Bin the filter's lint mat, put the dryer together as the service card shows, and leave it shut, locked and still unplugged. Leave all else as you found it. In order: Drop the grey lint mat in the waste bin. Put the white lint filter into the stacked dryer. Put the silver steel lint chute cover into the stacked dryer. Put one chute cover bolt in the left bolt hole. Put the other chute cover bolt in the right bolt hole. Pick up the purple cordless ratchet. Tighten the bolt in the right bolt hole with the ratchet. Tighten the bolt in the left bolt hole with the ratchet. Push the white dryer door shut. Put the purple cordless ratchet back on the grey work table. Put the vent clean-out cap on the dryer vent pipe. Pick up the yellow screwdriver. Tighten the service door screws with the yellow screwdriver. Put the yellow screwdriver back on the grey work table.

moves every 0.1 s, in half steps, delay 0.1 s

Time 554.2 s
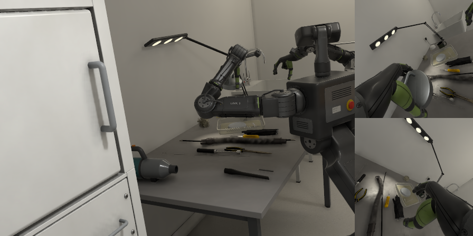C513 R634578749478595521448470580072t515505624i524592625m506593625r490540566l479539560e724569739 L561568702492595530522531407096t515515621i521391622m504391625r488394621l472394600e521579632

R456574535492534512500t500509500i500489500m500488500
R458572534492534510500t500505500i500490500m500490500
R458572534492536510500t500502500i500495500m500495500e442524520
R456574535492536512500t501500500i500499500m500499500e439526517
R458574536492534512500t501512498i499495499m500495498r500500498l500500498
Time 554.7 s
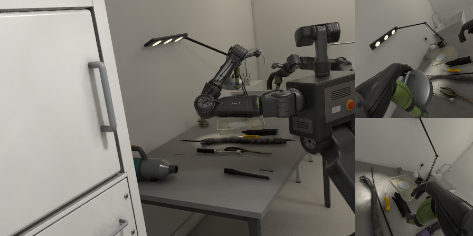C513 R621599760475595520480475595047t515516624i524577626m506578626r490540566l479539560e709577744 L561568702492595530522531407096t515515621i521391622m504391625r488394621l472394600e521578632

R458574536492534510500t500501500i500498500m500498500r500500499l500500499
R458572536492534510500t500511499i500493499m500493499r500500498l500500498
R458572534490534511500t499495501i500502500m500501501r500500501l501500501
R458572534490534511500i500502500e439540499
R458572536492536510500e436536496
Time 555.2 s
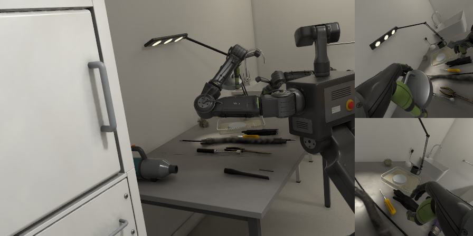C513 R609619770472594519513484598037t515522624i523574625m506574625r490540565l479539559e693588746 L561568702492595530522531407096t515515621i521391622m504391625r488394621l472394600e521578632

R458572536492536510500t500497500e431536492
R458574536492534512500e436542488
R458570536492534512500e434540483
R463566533492532510500e435536479
R466560530492528510500e438530478 Lt498490502m500509501r501507502
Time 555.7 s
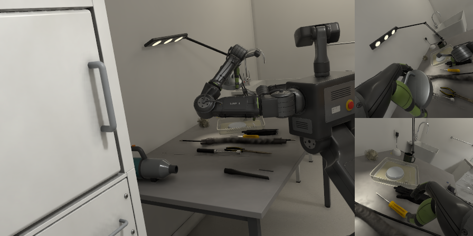C513 R597640780470593520546495589044t515517624i524576625m506576625r490540566l479539560e674598742 L560568701492595530522531407096t515515621i521391622m504391625r488394621l472394600e521578632

R478538520495520507500
R494514506
hold
hold
hold
